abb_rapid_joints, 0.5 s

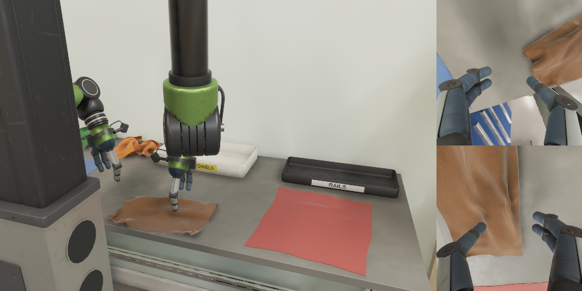R joints -25 -3 87 14 -113 19, 360 -57 46, 13 9 -99, 98 12 14, 79, tips 0 -49 146, 12 47 147, -12 47 146. L joints -2 -20 111 35 -101 64, 333 152 104, 16 1 -99, -48 -87 -9, 59, tips 0 39 145, 12 -37 146, -12 -37 147. Torso joints 835. Base. Camera -478 -460 566, 88 30 -37, 32 -95 0
T_ROB_R: MoveAbsJ [-25.5,-2.9,86.8,13.9,-113.2,18.8], vmax, fine, tool0;
T_ROB_R: g_MoveTo 78.8;
T_ROB_R: Set_thumb [0.0,-48.8,145.8];
T_ROB_R: Set_index [11.5,47.3,146.7];
T_ROB_R: Set_middle [-11.5,46.8,146.3];
T_ROB_L: MoveAbsJ [-2.1,-19.9,111.1,34.7,-100.6,63.8], vmax, fine, tool0;
T_ROB_L: g_MoveTo 59.0;
T_ROB_L: Set_thumb [0.0,38.7,145.4];
T_ROB_L: Set_index [11.5,-37.4,146.2];
T_ROB_L: Set_middle [-11.5,-37.5,146.6];
Set_torso [834.6];
Set_base [0.0,0.0,0.0];

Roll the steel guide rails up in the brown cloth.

T_ROB_R: MoveAbsJ [-22.1,-4.4,88.5,13.2,-113.3,14.9], vmax, fine, tool0;
T_ROB_R: g_MoveTo 76.1;
T_ROB_R: Set_thumb [0.0,-47.4,145.3];
T_ROB_R: Set_index [11.5,46.5,145.9];
T_ROB_R: Set_middle [-11.5,45.4,146.4];
T_ROB_L: MoveAbsJ [-9.5,-17.9,108.4,31.7,-102.8,53.8], vmax, fine, tool0;
T_ROB_L: g_MoveTo 63.3;
T_ROB_L: Set_thumb [0.0,40.7,145.4];
T_ROB_L: Set_index [11.5,-40.5,146.2];
T_ROB_L: Set_middle [-11.5,-39.1,146.7];
